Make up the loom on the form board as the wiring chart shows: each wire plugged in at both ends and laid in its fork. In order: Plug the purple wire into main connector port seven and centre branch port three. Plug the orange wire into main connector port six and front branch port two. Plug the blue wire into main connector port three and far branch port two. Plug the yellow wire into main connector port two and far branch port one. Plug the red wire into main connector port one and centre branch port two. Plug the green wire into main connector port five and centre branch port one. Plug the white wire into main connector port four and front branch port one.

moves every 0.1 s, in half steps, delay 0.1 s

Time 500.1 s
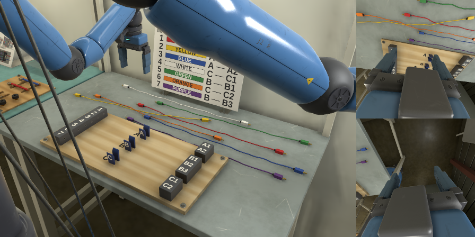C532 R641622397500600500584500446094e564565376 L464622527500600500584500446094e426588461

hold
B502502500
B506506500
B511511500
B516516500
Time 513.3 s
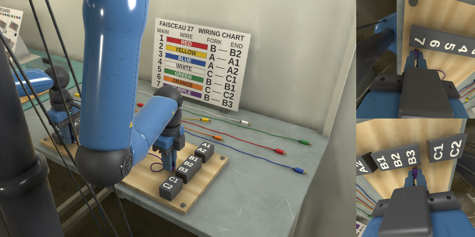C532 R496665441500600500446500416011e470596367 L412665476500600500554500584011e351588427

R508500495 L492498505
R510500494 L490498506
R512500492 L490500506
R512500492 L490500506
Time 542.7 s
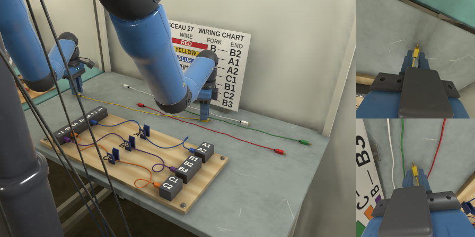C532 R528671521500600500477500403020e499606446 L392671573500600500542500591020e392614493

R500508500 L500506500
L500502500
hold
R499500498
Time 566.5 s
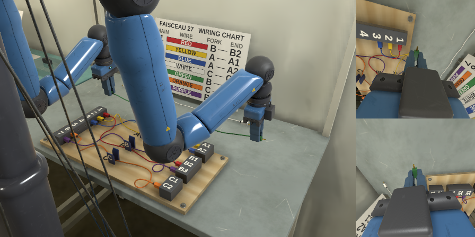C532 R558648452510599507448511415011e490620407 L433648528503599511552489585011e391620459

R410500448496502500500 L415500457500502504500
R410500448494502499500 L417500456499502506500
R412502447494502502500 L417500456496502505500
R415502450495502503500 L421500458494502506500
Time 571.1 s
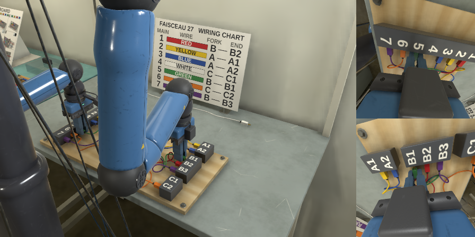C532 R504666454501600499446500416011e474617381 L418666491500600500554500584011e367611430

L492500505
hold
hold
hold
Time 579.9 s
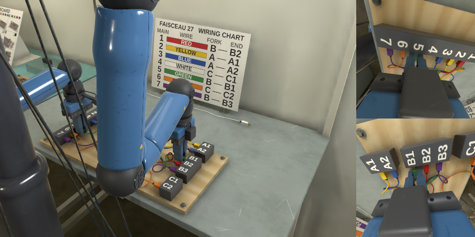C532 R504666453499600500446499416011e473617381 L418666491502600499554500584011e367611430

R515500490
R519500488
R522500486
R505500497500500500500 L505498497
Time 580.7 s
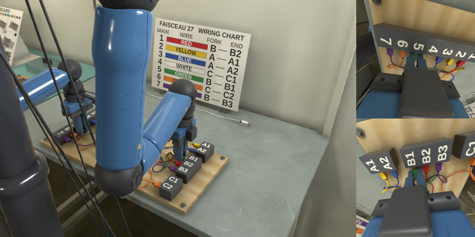C532 R504666453497600501447499415011e472617381 L418666491502600499554500584011e367611430

hold
R504502500498502497500
R501502502497502492500
R499502503
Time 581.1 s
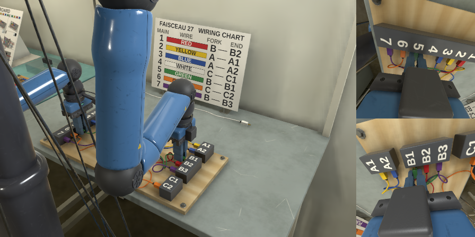C532 R504666453499600500446500416011e473617381 L418666491502600499554500584011e367611430

hold
hold
R502498499
R503496498
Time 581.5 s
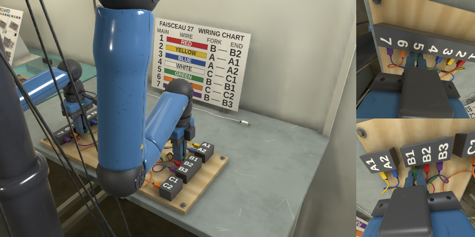C532 R504666454501600500446500416011e473617380 L418666491502600499554500584011e367611430

R503494498
R507496496
R508498495
R512500492
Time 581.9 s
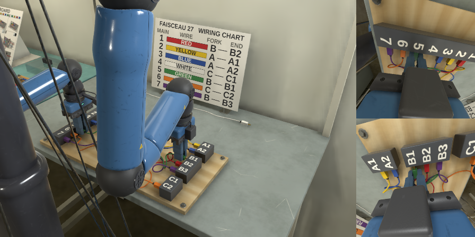C532 R504665454500600500446500416011e473617381 L418666491502600499554500584011e367611430

R515500490
R519500488
R522500486
R503500498500500500500 L503498498
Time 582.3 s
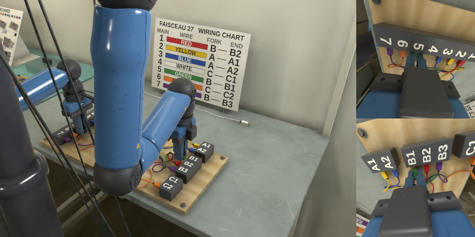C532 R504665454497600502446500416011e472617381 L418666491503600498554500584011e366611430

R505502497498502497500
hold
hold
hold
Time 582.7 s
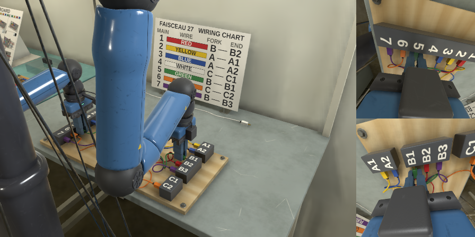C532 R504665454498600501446500416011e472617381 L418666491502600499554500584011e367611430

hold
R504502500494500494500
R501502502493500493500
R501502502
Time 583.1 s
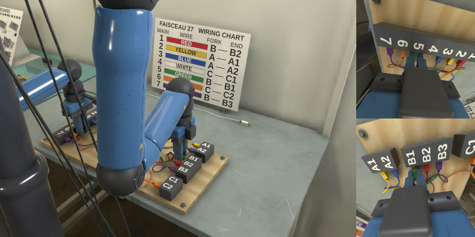C532 R505665454501600499446500416011e473617381 L418666491502600499554500584011e367611430

hold
hold
hold
R501502497
R502506496501500502500
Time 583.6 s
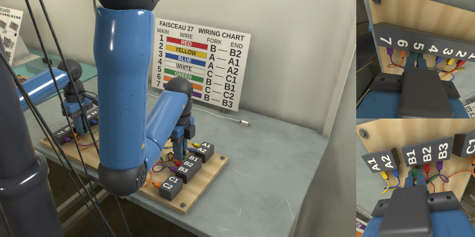C532 R504665454502600498446499416011e474617381 L418666491502600499554500584011e367611430

R504506495502500503500
R507504493
R510502494
R510498494
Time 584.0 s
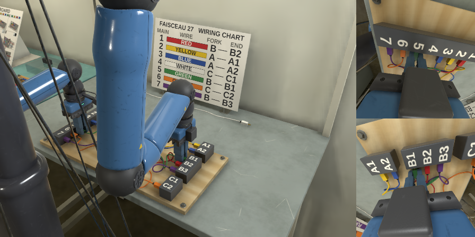C532 R505666453500600500446500416011e473617381 L418666491502600499554500584011e367611430

R512498492
R513500491
R515500490
R517500489
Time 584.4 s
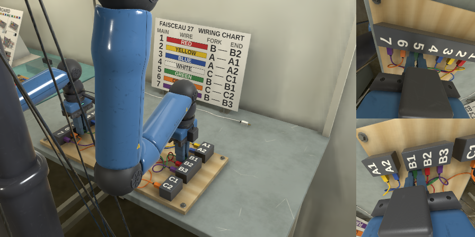C532 R506666453499600500446499416011e472617381 L418666491503600499554500584011e367611430

R519500488 L503498498500500500500
hold
hold
R512502492494500490500
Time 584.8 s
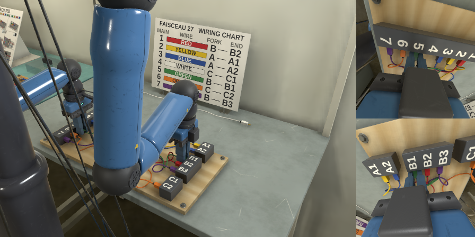C532 R506666453498600501446499416011e471617381 L418666491503600498554500584011e367611430

R508502495493500485500
R507502496491500487500
R507502496491500487500
hold
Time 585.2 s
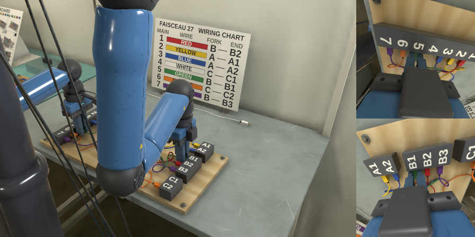C532 R506666452504600497446500416011e473617381 L418666491502600499554500584011e367611430

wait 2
R508502495
R509502492
R512502490
R515502490
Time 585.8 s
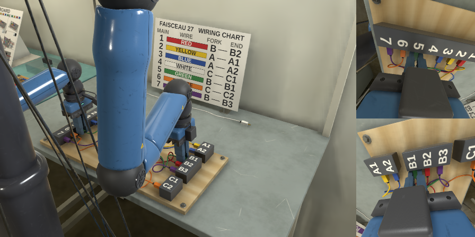C532 R506666452506600497446500416011e474617381 L418666491503600499554500584011e367611430

R515502490
hold
hold
R512500492499502498500
R507498496502502503500
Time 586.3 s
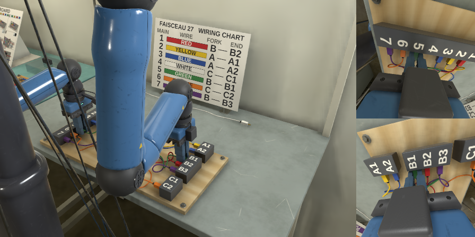C532 R506666452505600497446500416011e473617381 L418666491503600498554500584011e367611430

R507496496504500507500
R507496496505500508500
R507496496505500508500
R507496496505500508500
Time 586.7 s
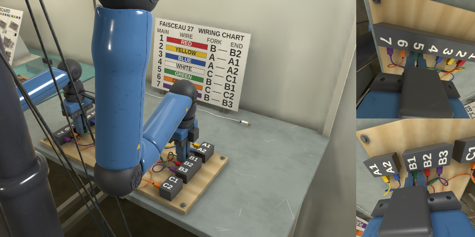C532 R507666452498600502446500416011e471617381 L418666491502600499554500584011e367611430

hold
R505498497
hold
hold
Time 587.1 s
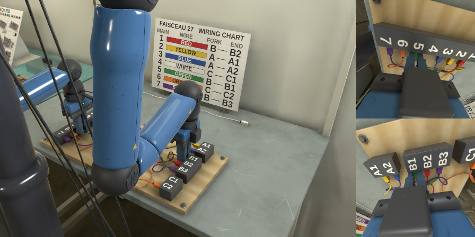C532 R507666452494600504446500416011e470617381 L418666491502600499554500584011e367611430

R505498497
R507498496
R508498495
R512498492
R512498492
hold
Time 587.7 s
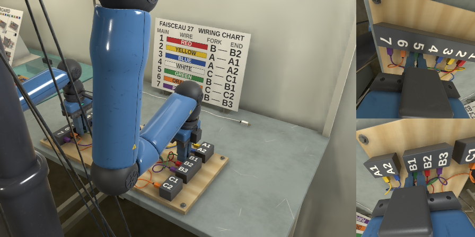C532 R507666452494600504446500416011e470617382 L418666491503600498554500584011e367611430

hold
R505500497499500498510 L505498497500500500510
R502500499499500498509 L505498497500500500509
R499500498
R500498500
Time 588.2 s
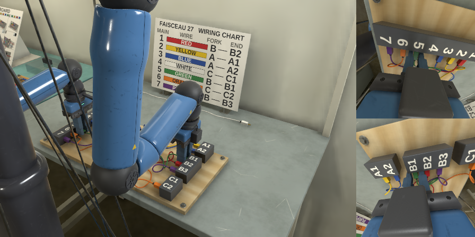C532 R507666452494600504446500416021e470617381 L419666490503600498554500584020e367611430

hold
hold
hold
hold
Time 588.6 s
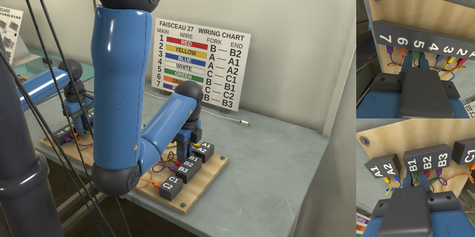C532 R507665452495600503446500416020e470617381 L419666491503600498554500584020e367611430

hold
hold
L500500500502500503500
L500500500503500505500
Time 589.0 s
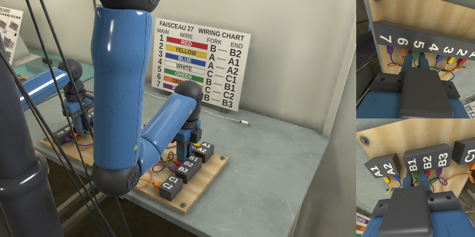C532 R507666452495600504446500416020e470617381 L419666490502600499554500584020e366611430

hold
L500500500501500502500
hold
L500498500500500500480
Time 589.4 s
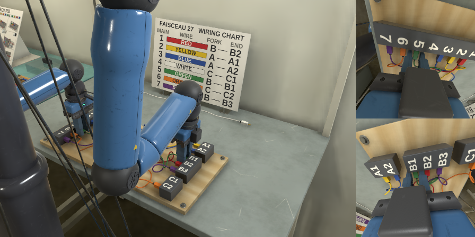C532 R507665452495600504446500416020e470617381 L419666490500600500554500584020e365611431

hold
L500500500
hold
hold
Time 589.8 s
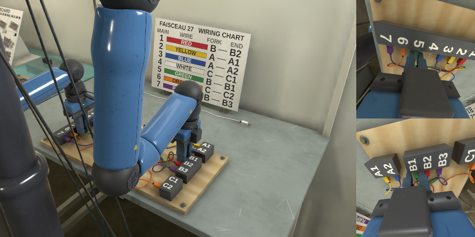C532 R507665452495600504446500416020e470617381 L419666490500600500554500584011e365611431

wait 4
L498500501
L495500503
L492500505
L488502508
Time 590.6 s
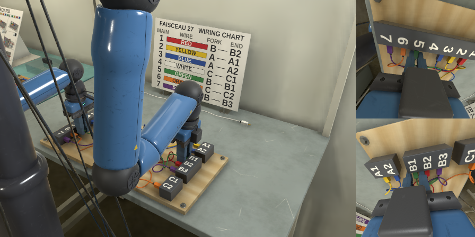C532 R507666452494600504446500416020e470617381 L419666490501600500554500584011e366611431

L485502510
L485502510
hold
hold
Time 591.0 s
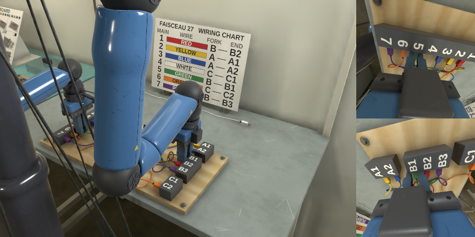C532 R507666452494600504446500416020e470617381 L418666491501600499554500584011e367611429

hold
L490502506
hold
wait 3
L490502506504500507500
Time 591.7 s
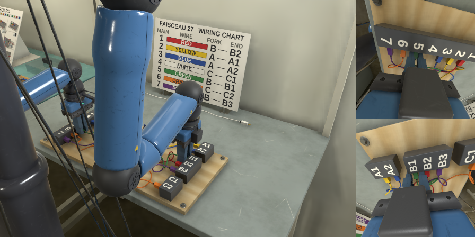C532 R507666452494600504446500416020e470617381 L418666491501600499554500584011e367611429

L492502505506500510500
L492504505508500512500
L492502505508500512500
hold
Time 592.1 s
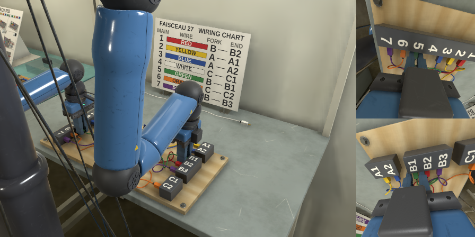C532 R507666452494600504446500416020e470617381 L418666491497600502554500584011e365611432

hold
L490500506503500505500
hold
L488502508
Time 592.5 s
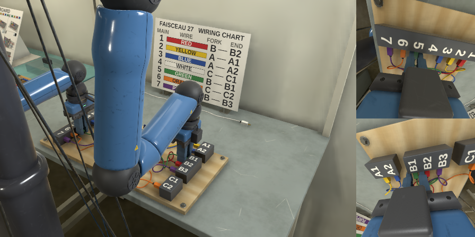C532 R507666452494600504446500416020e470617381 L418666491494600504555500584011e364612433

hold
hold
hold
R498500501 L493502504502500503510
R500500500 L498502501502500503509
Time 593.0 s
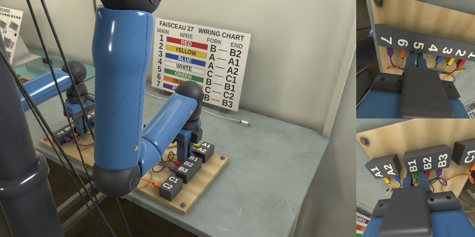C532 R507666452494600504446500416020e470617381 L418666491494600504554500584011e364612433

hold
hold
hold
hold
